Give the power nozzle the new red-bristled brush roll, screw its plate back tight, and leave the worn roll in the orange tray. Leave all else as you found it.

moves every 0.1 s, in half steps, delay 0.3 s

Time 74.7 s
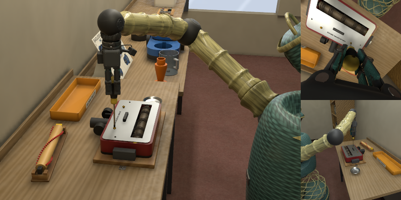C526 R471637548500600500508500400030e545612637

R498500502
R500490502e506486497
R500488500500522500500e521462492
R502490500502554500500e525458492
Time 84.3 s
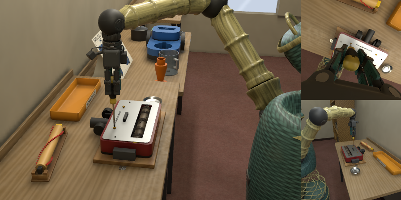C526 R471636548499600501471499596030e564580624

R502506502500386500500
R500506502500388500500
R500506502500388498500
R498506502500388498500
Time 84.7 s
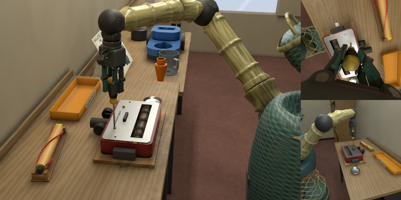C526 R471636548499600500414499551030e558590630

R500506502500390500500
R500506502498390500500
R500506502498390500500
R500506500500390500500
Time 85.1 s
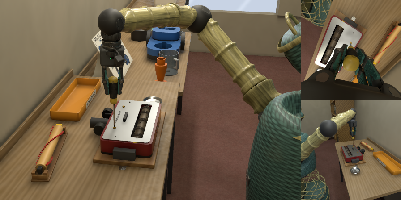C526 R471636548500600500404500472030e552598633

R500506500500388500500
R498506502500390498500
R498506502498390498500
R500506502500422500500
